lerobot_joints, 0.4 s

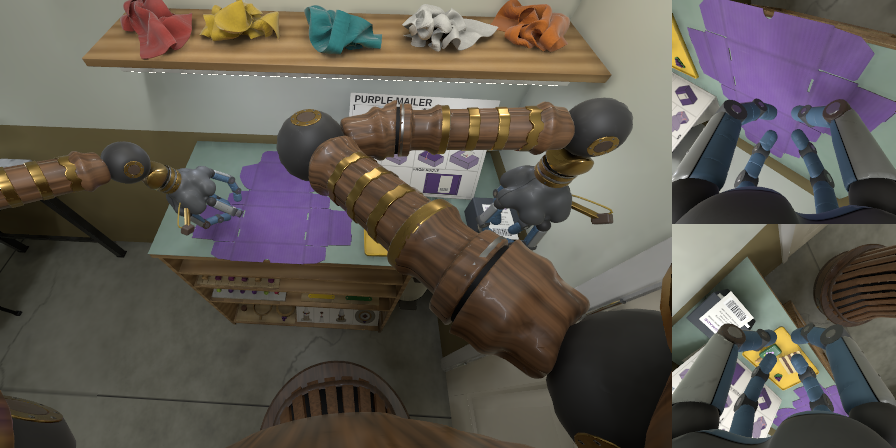R joints -36 80 91 140 98 97 -14, 405 -424 1071, 0 0 -100, 0 100 0, 37, tips 0 -28 179, 28 -1 179, 0 29 179, -28 -1 179. L joints 65 89 -113 115 89 -41 3, 629 221 965, 19 -46 -87, -69 57 -45, 38, tips 0 28 179, 29 1 178, -1 -29 179, -29 1 178. Torso joints 412. Base. Head -7 57. Camera 106 -8 1643, 53 -7 -84, -13 -99 0
{"right_j1.pos": -35.9, "right_j2.pos": 80.2, "right_j3.pos": 91.4, "right_j4.pos": 140.4, "right_j5.pos": 97.5, "right_j6.pos": 96.7, "right_j7.pos": -14.2, "right_grip.pos": 19, "right_thumb_x.pos": 0.0, "right_thumb_y.pos": -28.0, "right_thumb_z.pos": 178.7, "right_index_x.pos": 28.4, "right_index_y.pos": -0.9, "right_index_z.pos": 179.1, "right_middle_x.pos": 0.1, "right_middle_y.pos": 28.8, "right_middle_z.pos": 178.9, "right_ring_x.pos": -28.5, "right_ring_y.pos": -1.3, "right_ring_z.pos": 178.7, "left_j1.pos": 64.8, "left_j2.pos": 88.8, "left_j3.pos": -113.2, "left_j4.pos": 115.0, "left_j5.pos": 89.3, "left_j6.pos": -41.2, "left_j7.pos": 3.4, "left_grip.pos": 19, "left_thumb_x.pos": 0.0, "left_thumb_y.pos": 28.3, "left_thumb_z.pos": 178.5, "left_index_x.pos": 28.7, "left_index_y.pos": 1.4, "left_index_z.pos": 178.5, "left_middle_x.pos": -0.6, "left_middle_y.pos": -28.9, "left_middle_z.pos": 178.7, "left_ring_x.pos": -28.6, "left_ring_y.pos": 1.4, "left_ring_z.pos": 178.5, "t1.pos": 412.4, "forward.pos": 0.0, "left.pos": 0.0, "turn_left.pos": 0.0, "pan.pos": -7.3, "tilt.pos": 57.2}

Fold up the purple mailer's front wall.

{"right_j1.pos": -35.8, "right_j2.pos": 80.1, "right_j3.pos": 91.5, "right_j4.pos": 140.3, "right_j5.pos": 97.6, "right_j6.pos": 96.6, "right_j7.pos": -14.2, "right_grip.pos": 18, "right_thumb_x.pos": 0.0, "right_thumb_y.pos": -27.2, "right_thumb_z.pos": 178.7, "right_index_x.pos": 27.9, "right_index_y.pos": -0.7, "right_index_z.pos": 179.0, "right_middle_x.pos": 0.1, "right_middle_y.pos": 26.8, "right_middle_z.pos": 178.9, "right_ring_x.pos": -27.5, "right_ring_y.pos": -0.3, "right_ring_z.pos": 178.7, "left_j1.pos": 64.7, "left_j2.pos": 88.8, "left_j3.pos": -113.2, "left_j4.pos": 115.0, "left_j5.pos": 89.3, "left_j6.pos": -41.2, "left_j7.pos": 3.5, "left_grip.pos": 18, "left_thumb_x.pos": 0.0, "left_thumb_y.pos": 28.1, "left_thumb_z.pos": 178.2, "left_index_x.pos": 27.7, "left_index_y.pos": 0.4, "left_index_z.pos": 178.5, "left_middle_x.pos": 0.2, "left_middle_y.pos": -28.3, "left_middle_z.pos": 178.8, "left_ring_x.pos": -27.9, "left_ring_y.pos": 0.6, "left_ring_z.pos": 178.5, "t1.pos": 412.4, "forward.pos": -4.7, "left.pos": 102.4, "turn_left.pos": -6.5, "pan.pos": -7.3, "tilt.pos": 57.2}
